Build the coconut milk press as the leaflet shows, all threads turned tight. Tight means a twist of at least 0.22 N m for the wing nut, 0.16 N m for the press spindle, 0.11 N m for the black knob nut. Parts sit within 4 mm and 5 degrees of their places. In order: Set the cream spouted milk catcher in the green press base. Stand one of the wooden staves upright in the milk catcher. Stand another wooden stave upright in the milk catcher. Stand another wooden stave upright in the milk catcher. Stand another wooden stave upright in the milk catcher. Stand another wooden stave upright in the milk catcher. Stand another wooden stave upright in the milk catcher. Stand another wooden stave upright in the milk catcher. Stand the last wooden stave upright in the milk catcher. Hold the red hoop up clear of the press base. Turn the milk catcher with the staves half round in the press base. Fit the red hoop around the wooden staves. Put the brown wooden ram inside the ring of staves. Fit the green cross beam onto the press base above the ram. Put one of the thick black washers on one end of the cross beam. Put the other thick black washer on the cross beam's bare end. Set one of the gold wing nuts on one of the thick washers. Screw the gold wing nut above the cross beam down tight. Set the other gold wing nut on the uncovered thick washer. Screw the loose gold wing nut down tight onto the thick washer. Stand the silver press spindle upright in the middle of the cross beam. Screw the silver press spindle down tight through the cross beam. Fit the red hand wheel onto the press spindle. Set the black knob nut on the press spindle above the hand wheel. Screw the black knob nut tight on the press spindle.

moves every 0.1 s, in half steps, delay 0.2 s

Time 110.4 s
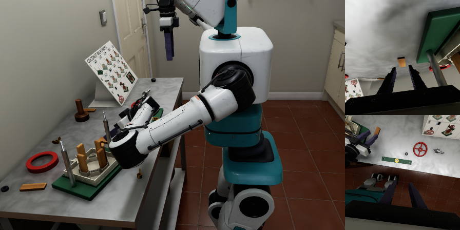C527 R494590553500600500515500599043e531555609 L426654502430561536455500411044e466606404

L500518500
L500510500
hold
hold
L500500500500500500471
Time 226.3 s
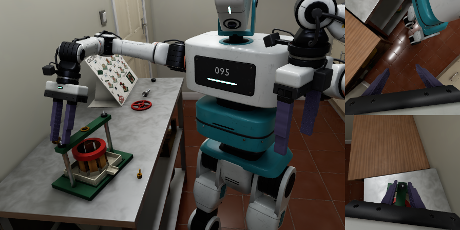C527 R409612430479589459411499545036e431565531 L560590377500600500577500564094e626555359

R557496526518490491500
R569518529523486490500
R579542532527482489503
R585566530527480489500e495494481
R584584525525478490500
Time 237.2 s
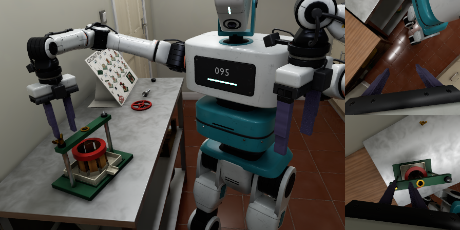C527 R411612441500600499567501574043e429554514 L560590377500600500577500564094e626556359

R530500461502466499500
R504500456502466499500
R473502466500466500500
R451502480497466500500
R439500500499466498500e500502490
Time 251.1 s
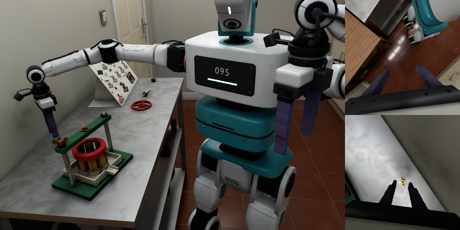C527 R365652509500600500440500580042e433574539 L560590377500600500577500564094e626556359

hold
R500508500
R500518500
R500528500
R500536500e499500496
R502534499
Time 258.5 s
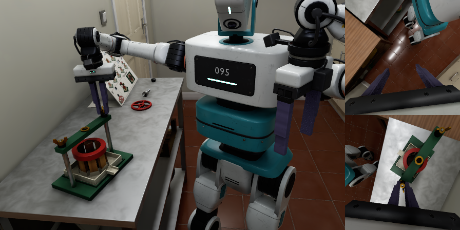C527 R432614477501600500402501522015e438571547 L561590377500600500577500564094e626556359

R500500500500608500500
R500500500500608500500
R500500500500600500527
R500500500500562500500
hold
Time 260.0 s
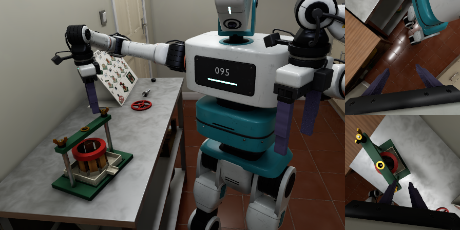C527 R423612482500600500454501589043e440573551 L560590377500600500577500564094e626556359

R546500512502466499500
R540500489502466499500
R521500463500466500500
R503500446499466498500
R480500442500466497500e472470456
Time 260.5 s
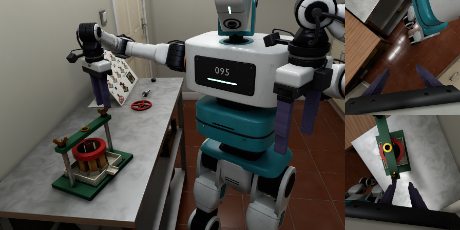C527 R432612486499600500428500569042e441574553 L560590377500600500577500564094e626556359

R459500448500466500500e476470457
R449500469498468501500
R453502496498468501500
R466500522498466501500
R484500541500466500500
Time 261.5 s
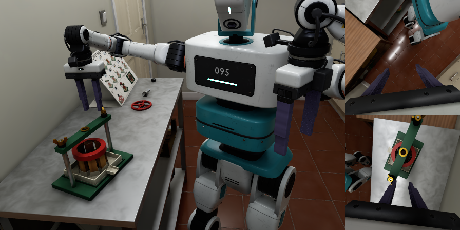C527 R423613483500600500401500514042e440573551 L560590377500600500577500564094e626556359

R526500443502466499500
R507500435499466498500
R487500439499466498500
R470502462500468500500
R461500490498468501500
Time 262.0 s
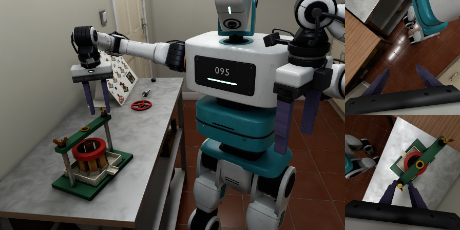C527 R430613472500600500403500478043e435568541 L561590377500600500577500564094e626556359

R461500518497466500500
R467500539498466501500
R486502547500466503500
R511502543501466502500
R533500522500466500500
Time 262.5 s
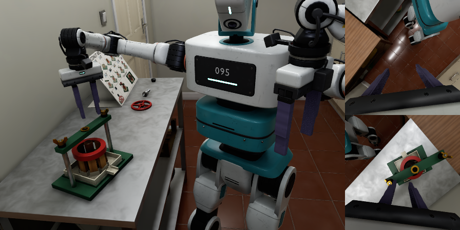C527 R421613472501600500413500451042e435569543 L561590377500600500577500564094e626556359

R550500501500466500500
R555500479502466499500
R552500459502466499500e484476467
R532500447500466500500e480470459
R506500449500468500500
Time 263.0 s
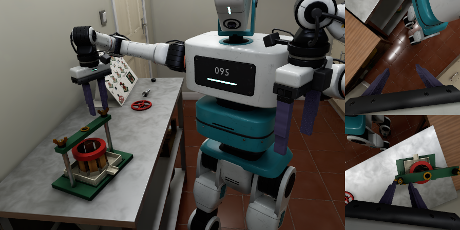C527 R430613476500600500433500425042e437571547 L560590377500600500577500564094e626556359

R480500465499468498500
R461500483499466498500
R453500505498466501500
R456500525498468501500
R479502537500468500500
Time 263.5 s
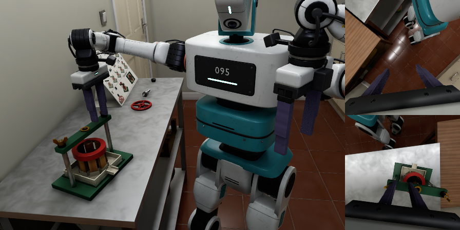C527 R430613466501600501461501408043e433566538 L561590377500600500577500564094e626555359

R504502540500466500500
R532500533500466500500
R554500523501466502500
R562500504501466502500
R560500488502468499500
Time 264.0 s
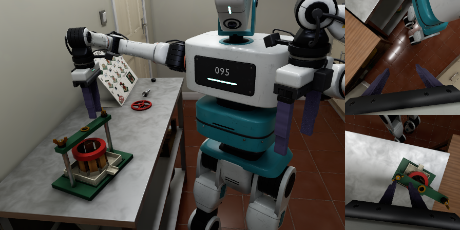C527 R429613474500600499495499400042e437570546 L560590377500600500577500564094e626555359

R536500487502480499500
hold
hold
hold
R485504517
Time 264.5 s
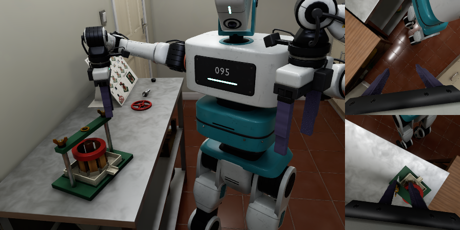C527 R438613473499600500515500401042e436569544 L560590377500600500577500564094e626555359

R472508532499500498487
R469508522
R474508503
R485504494
hold
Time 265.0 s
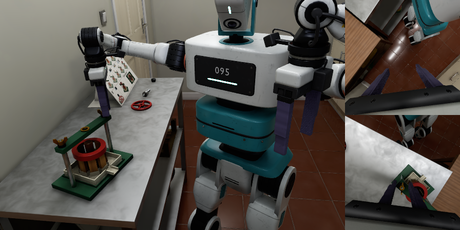C527 R434614478501600500514499401042e439572549 L560590377500600500577500564094e626555359

hold
R501500502500500500478
R500500500
hold
hold
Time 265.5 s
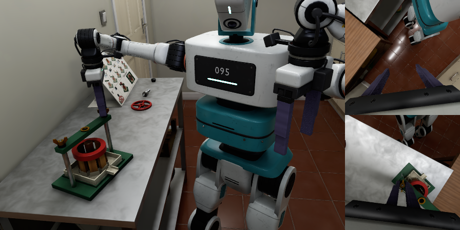C527 R432615477500600500514500401017e438571548 L560590377500600500577500564094e626555359

R500500500500508500500
R500500500500546500500
R500500500500588500500
R500500500500606500500
R502500499500604500500
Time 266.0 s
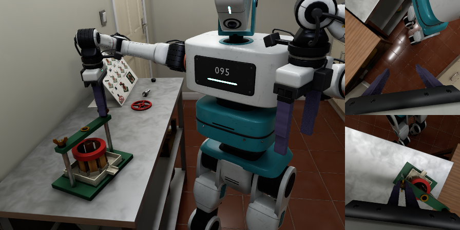C527 R432615477500600500480500402016e438572548 L561590377500600500577500564094e626555359

R500500497500588500500
R500500497500570500500
R499500498500562500500
R499500498500560500500
R499500498500554500500
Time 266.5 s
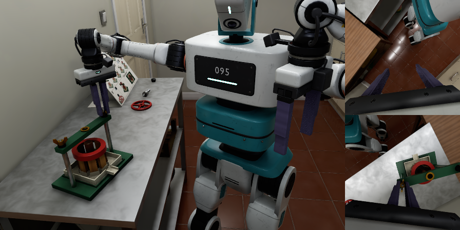C527 R432615477500600500419500441016e438572548 L560590377500600500577500564094e626555359

R499500498500546500500
R500500500500542500500
R500500500500540500500
R500500500500542500500
R500500500500542500500
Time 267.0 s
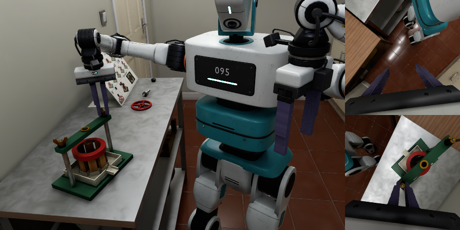C527 R432615477500600500401500487015e438572548 L560590377500600500577500564094e626555359

R500500500500542500500
R500500500500542500500
R500500500500532500500
R500500500500522500500
R500500500500518500500
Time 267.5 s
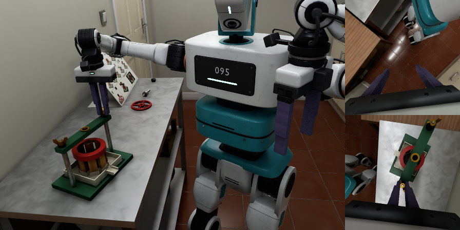C527 R432615477500600500402500522016e438572548 L560590377500600500577500564094e626555359

R500500500500518500500
R500500500500496500500
hold
hold
hold
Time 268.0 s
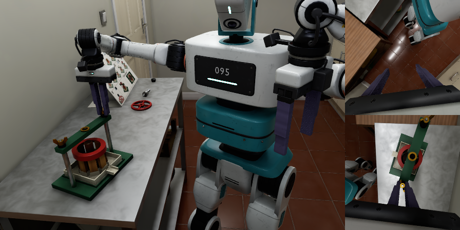C527 R432615477500600500403500526015e438572548 L561590377500600500577500564094e626555359

hold
R500500500500512500500
R500500500500524500500
R500500500500530500500
R500500500500530500500
R500500500500520500500
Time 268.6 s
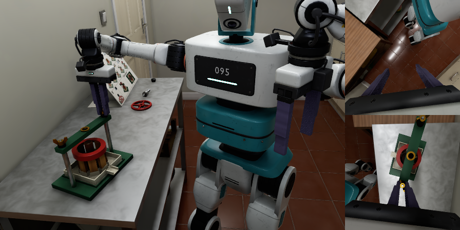C527 R432615477500600500406500535016e438572548 L560590377500600500577500564094e626555359

hold
hold
R500500500500506500534
hold
hold
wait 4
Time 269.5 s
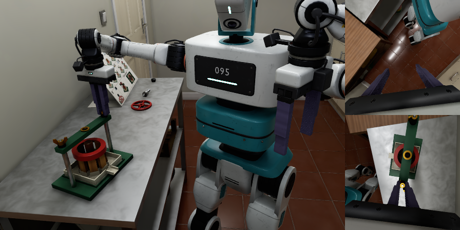C527 R432615477500600500410500543016e438572548 L560590377500600500577500564094e626555359

hold
hold
hold
L498500501
R500494500 L491504502501494502500
R500488500 L482508507504486502500
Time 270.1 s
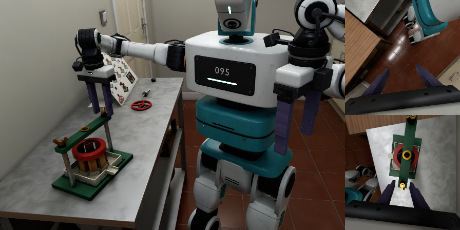C527 R432615477500600500411500545050e438572548 L560590377500600500577500564094e626555359

R502476499 L467514511507478502500
R505466496 L456520515508470504496
R517460492500502500500 L441528519509460505500
R532456485500506500497 L427534525514452504487
R547452478500510500500 L416538529517444505500
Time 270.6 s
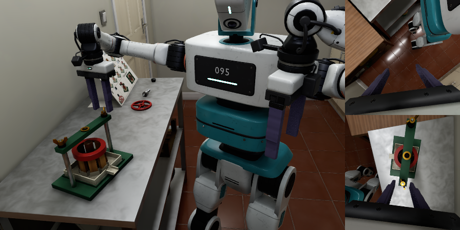C527 R432610477499600500411500545050e437571546 L554593379498600504566498575094e622555358

R559448471500512500500 L408540529519436505490e448494490
R568452466499514498497 L404542530521434504500e447494491
R571460464500516497500e487454449 L404542530521436504490
R562470466500516497500 L402542532523436500500
R552476472500514497500 L402540532524436498495
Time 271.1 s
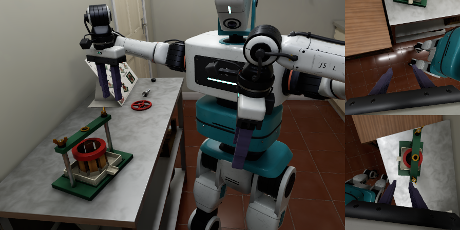C527 R448595469499600500417499555044e432561533 L528605388488598518511484598061e604554354

R538484480500512497500 L402540532526438497500
R524488486499510498500 L402542532527438496500e440512499
R511492491 L402542532529438495500
L404540530531440494500
L412536527528444493500
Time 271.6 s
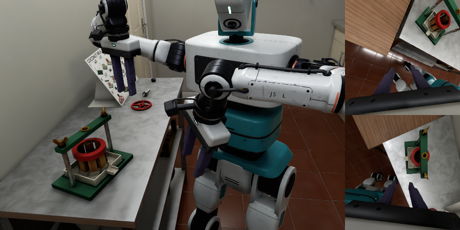C527 R459590463499600500424500564044e431554525 L501617397478593531453462580056e585557353

L422532524525450493497
L435526521522460493497e458514508
L448520516519470495497e468510508
L462514510513478497500
L477510506507484499500
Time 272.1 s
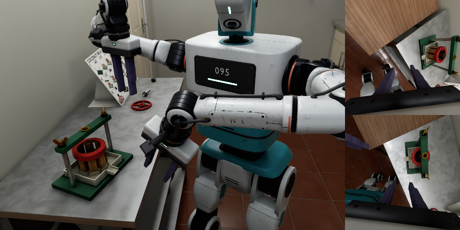C527 R459590463500600500423500564044e431554525 L481625403470587540423453543053e573562355

L490504503503492500500
hold
hold
B500500501
B500500508
B500500520
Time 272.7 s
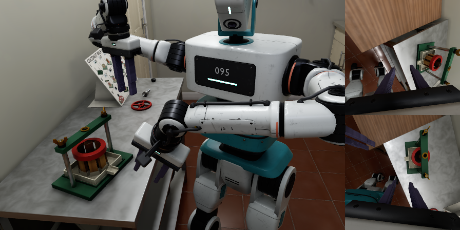C527 R459590463500600500423500564044e431554525 L475628405466584541417452529053e570563356

R502500499 B500500534
B500500547
B500500557
R500500497 L502500499 B500500565
B500500570
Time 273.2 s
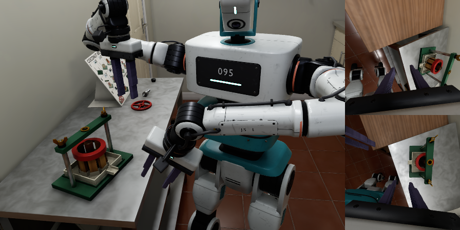C527 R461590453500600500417500556044e427554512 L482627397462584538415452521053e582563357

B500500571
B500500569
B500500564
B500500557
B500500547
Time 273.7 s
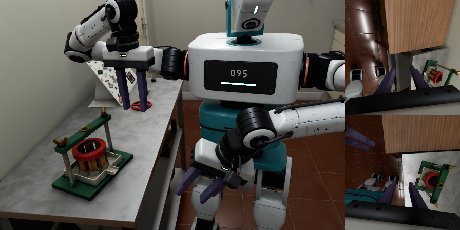C527 R472590426500600500405500530044e422554470 L509627379453584525412452496053e617563371

B500500535
R498500501500500500500 B500500522
L497500500 B499500508
R500500503 L496500501 B493500500
B481500499
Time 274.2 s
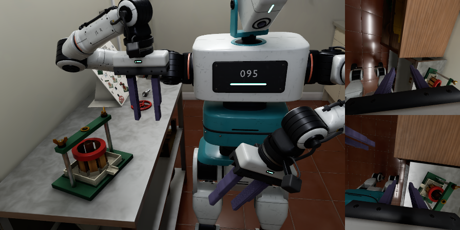C527 R480590415500600500401500517044e424554454 L523627373449584518414452484053e629563379

B469500500
L504496505500500500500 B458500500
R500498503 B449500500
R498500501 B442500500
B439500500
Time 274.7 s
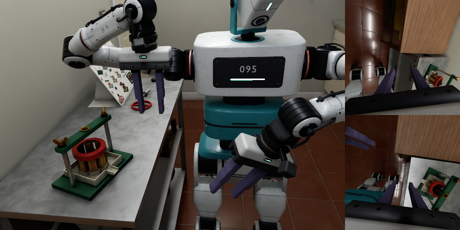C527 R482590427500600500401500517044e426554467 L524627385450584519414452484053e631563391

B438500500
B440500499
B444500499
B450500500
B458500500
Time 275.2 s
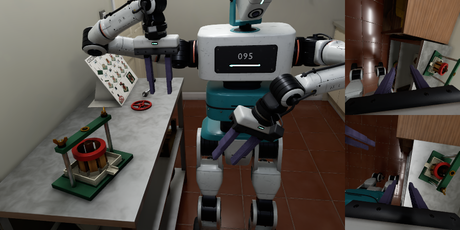C527 R487590461500600500401500517044e432554500 L530627419450584519414452484053e637563424

B469500500
B481500500
hold
B500500497
B501500491
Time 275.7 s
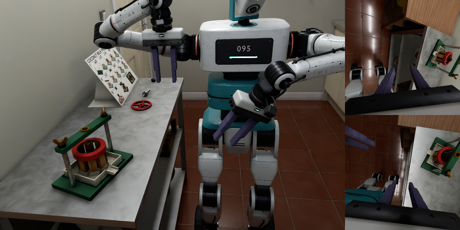C527 R491590482500600500401500517044e435554521 L534627440450584519414452484053e640563444

B500500483
B500500476
L498500501 B499500470
L497502500 B499500465
R500500503 B500500459
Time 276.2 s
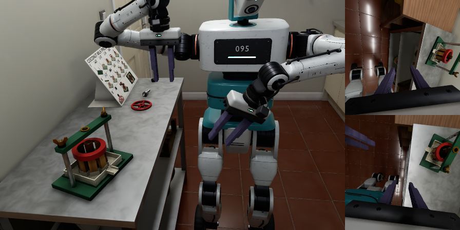C527 R488590485500600500402500522044e435554527 L529627441451584521413452488053e635563441

B500500453
B500500447
B500500442
B500500437
L498500501 B500500433
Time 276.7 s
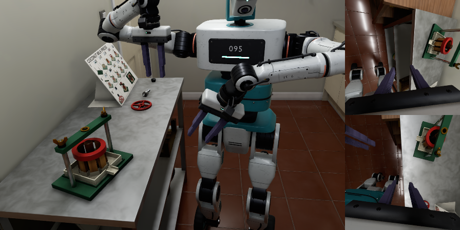C527 R479590502500600500408500540044e434555557 L510628451456584531412452505053e612563429

R498500501 B500500430
B500500427
B500500424
B500500421
B500500420
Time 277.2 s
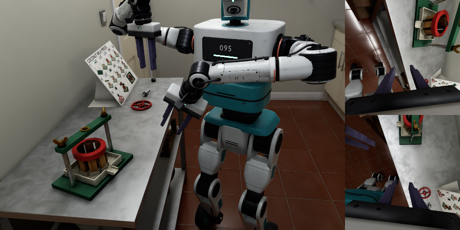C527 R471590528500600500423500563044e444555593 L487628470466584541417452528053e579563422

B500500419
B500500418
B500500418
B500500418
B500500419
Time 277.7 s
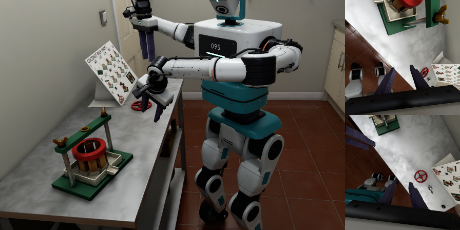C527 R471590559500600500446500584044e466555630 L469628499480584550430452553053e541563425

B500500421
B500500423
B500500426
B500500429
B500500433
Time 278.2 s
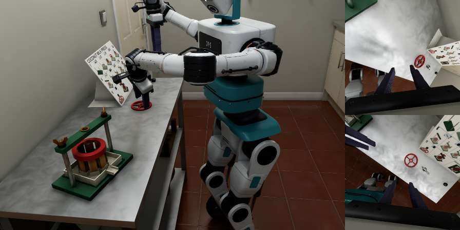C527 R480590586500600500471500596044e491555653 L461628529495584553447452570053e512563435

B500500437
B500500441
B500500446
B500500452
R499500498 B500500457
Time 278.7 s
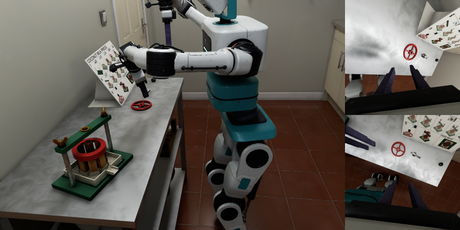C527 R494590607500600500497500600044e521555669 L461628557509584553467452581053e487563453

B500500463
L499498498 B500500469
B500500476
L499500498 B500500482
R499500498 B500500489
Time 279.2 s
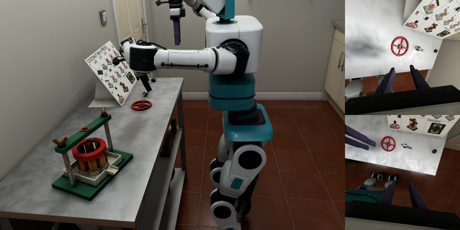C527 R505590618500600500513500599044e542555675 L464627574517584551480452586053e474563467

B500500495
L500500497
hold
L500500500
hold
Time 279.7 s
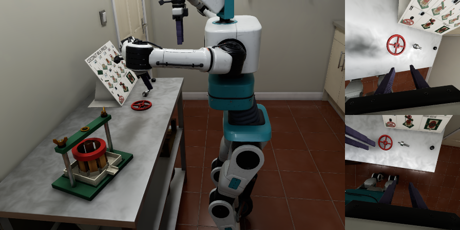C527 R507590620500600500517500599044e547554676 L466627577519584550483452586053e471563471

hold
hold
L498504507500496497500
L495506517499490493500
L494512528500484487500
L493516539502478483500
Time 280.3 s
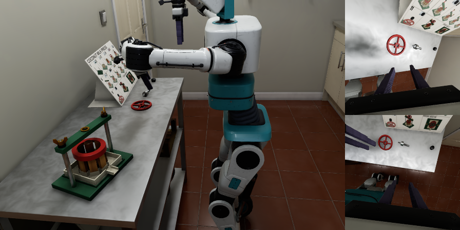C527 R507590620500600500517500599044e547554676 L465628579519584551479453586053e471564472

L488522553503472478500
L484526564503466472500
L482530573502460468500
L481532579503458465500e497536564
L481534582503456462500e501536566
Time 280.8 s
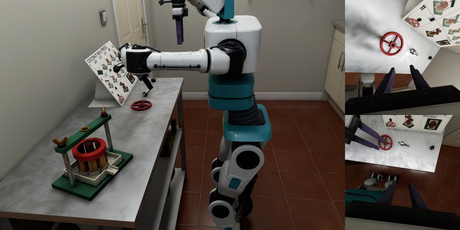C527 R507590620500600500517500599044e547554676 L461635594523578558445461574053e469572484

L480534580502458460500
L480532575501462463500
L482526568501466466500
L485522555502472473500
L488518543501478479500
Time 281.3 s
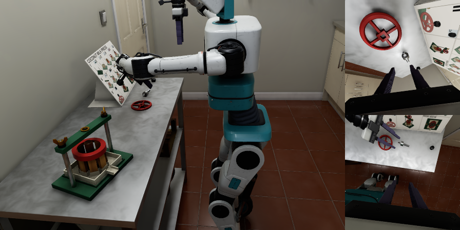C527 R507590620500600500517500599044e547555676 L456643616527568568412488547053e471584503

L491512530500484484500
L495508522501490489500
hold
L498502501500498500500
hold
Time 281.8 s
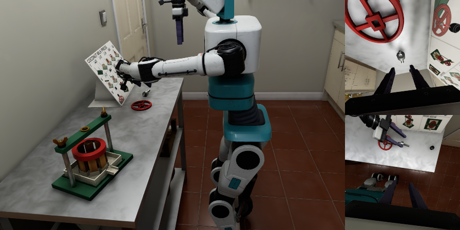C527 R507590620500600500517500599044e547555676 L454647623527564572406500535053e475589512

hold
L500508500
L500520500
L500534500
L499544498
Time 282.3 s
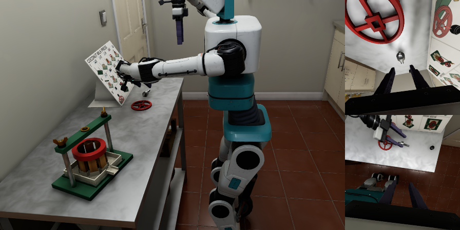C527 R507590620500600500517500599044e547555676 L454649623526564572406500534053e475590512

L499544498
L499536498
L500524500
L500514500
hold
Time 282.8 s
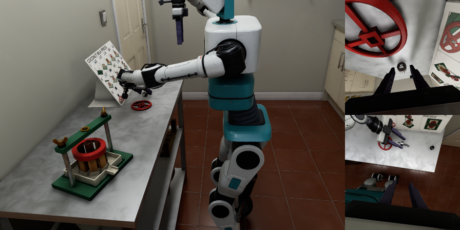C527 R507590620500600500517500599044e547555676 L454659623526564572406500534053e478597515

hold
L500500500500500500467
hold
hold
hold
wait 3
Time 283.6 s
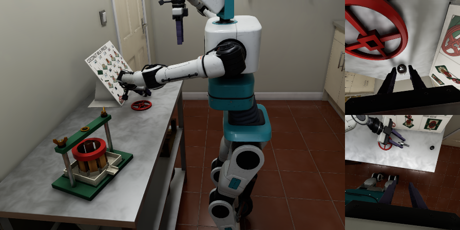C527 R507590620500600500517500599044e547555676 L454660623526564572406500534031e478597515

hold
L500496497
L499490493500500503500e489482486
L495482481499500506500e481474467
L490476465499500508500
L485470446497500512500
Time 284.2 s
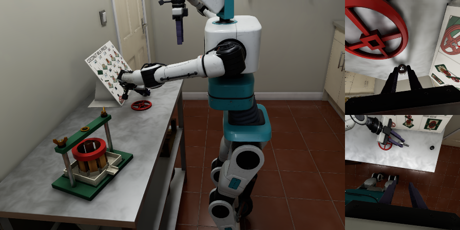C527 R507590620500600500517500599044e547555676 L454658621525565572406498534031e476594511

L485466430495500517500
L481462413492500519500
L477458398492500522500e484426406
L476458389489502524500e495420407
L473458383486502524500e506422411
